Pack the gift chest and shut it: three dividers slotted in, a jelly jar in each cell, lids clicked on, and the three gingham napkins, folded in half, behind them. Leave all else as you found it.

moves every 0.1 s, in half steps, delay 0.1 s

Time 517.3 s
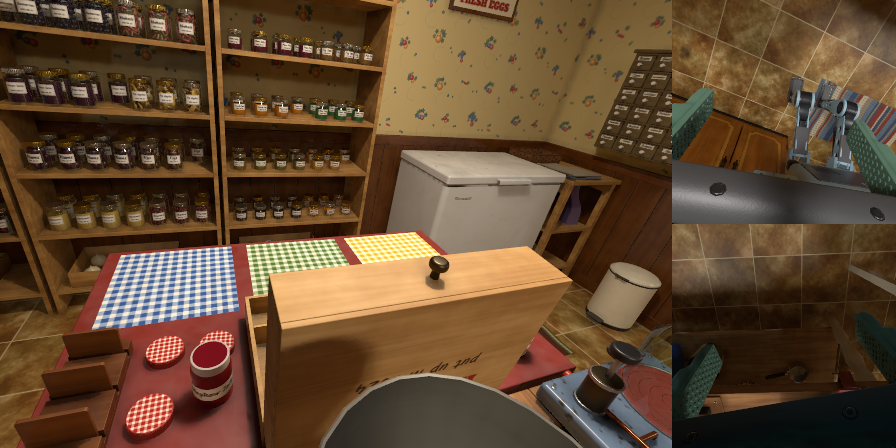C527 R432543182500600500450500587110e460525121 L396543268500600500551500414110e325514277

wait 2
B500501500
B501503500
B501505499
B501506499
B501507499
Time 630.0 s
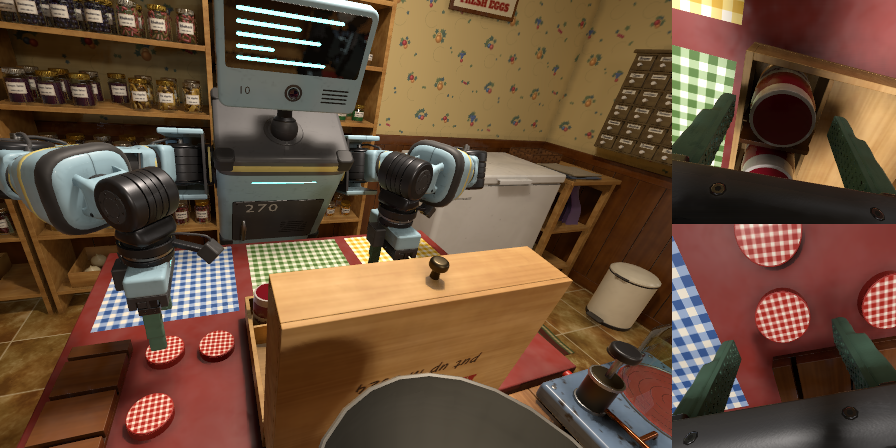C527 R442605346500600500533500406076e374557381 L534597383500600501533501406076e584553441

L571482503
L582496502
L584506501499500499500e531506537
L584520501
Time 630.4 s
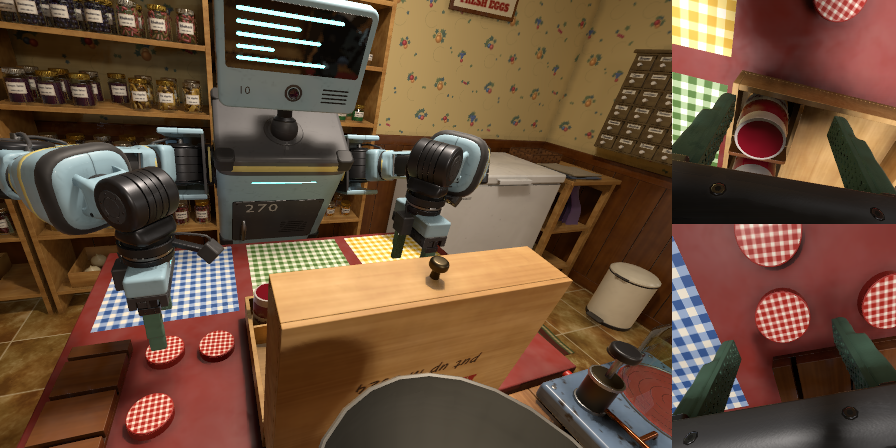C527 R442605346500600500533500406076e374557381 L547592383500600501533501406076e589553447

L581530501
L578536501499500501500
L568540500
L544550503499500499500
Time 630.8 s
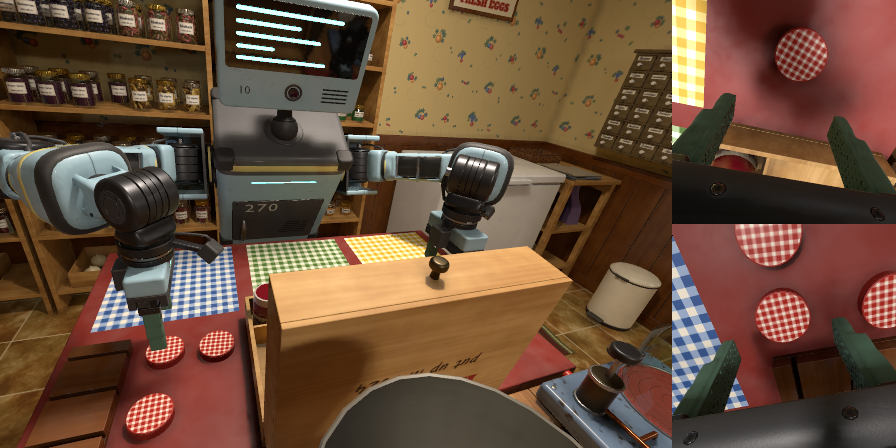C527 R442605346500600500533500406076e374557381 L565598384500600500533500406076e596557454

L521552501
L507544501
L501528501
L500512500
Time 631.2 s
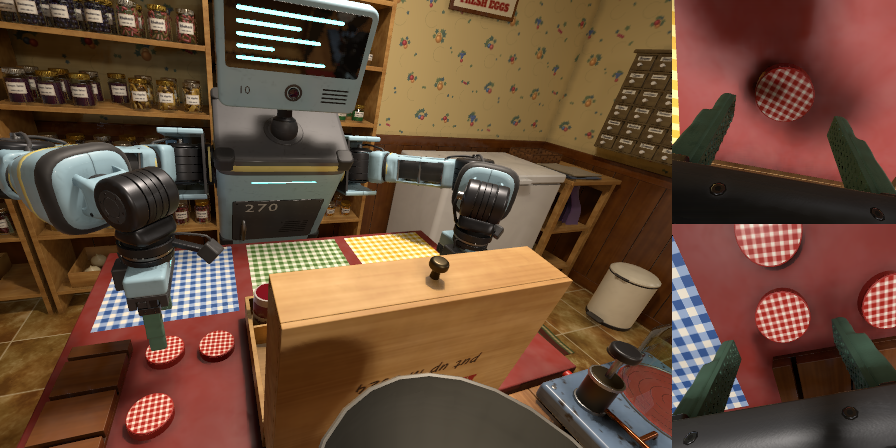C527 R442605346500600500533500406076e374557381 L572608384500600499533500406076e598562457

hold
hold
L500500500
L500504500500500500493
L501512501
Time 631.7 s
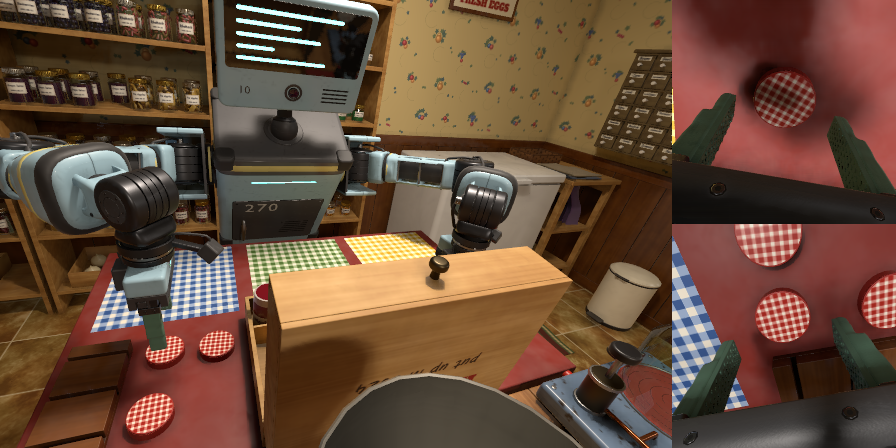C527 R442605346500600500533500406076e374557381 L572610384500600499533499406076e599563457

L501522501
L501532501503500500500
L501534499e500506497
L501528499
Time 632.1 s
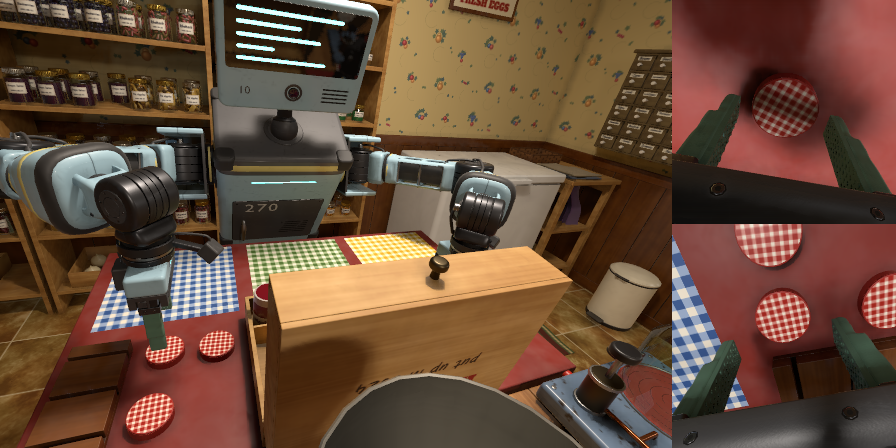C527 R442605346500600500533500406076e374557381 L572614384500600500533500406069e599565457

L500518500
hold
L500504500
hold
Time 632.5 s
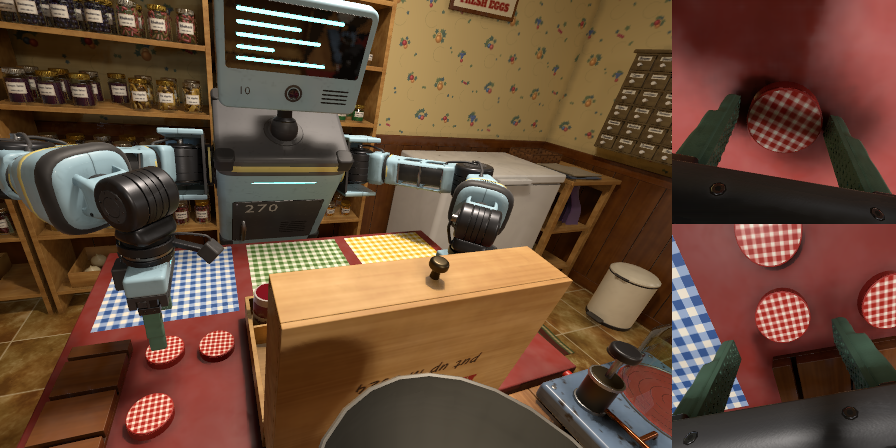C527 R442605346500600500533500406076e374557381 L572619384500600501533501406069e599565457

L500500500
L500498500500500500460
L500500500500500500460
L500500500500500500460
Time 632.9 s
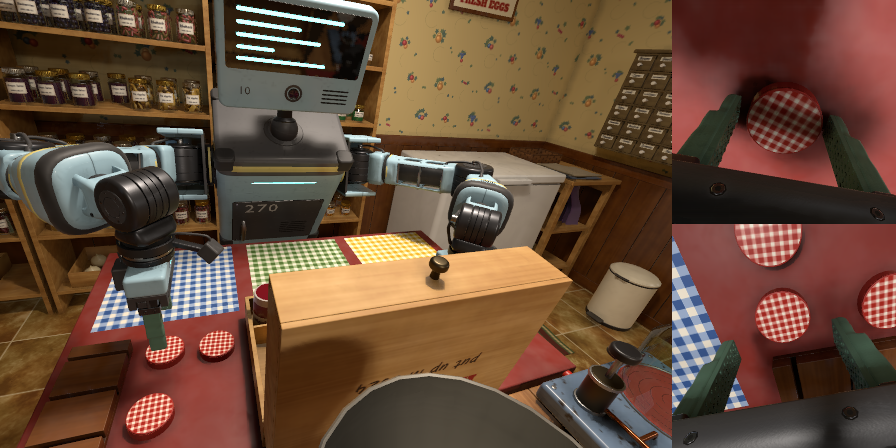C527 R442605346500600500533500406076e374557381 L572619384500600501533500406057e599566457

L500500500500500500490
L500500500500500500490
L500500500500500500490
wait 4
L500490500
L500476500
L497460500
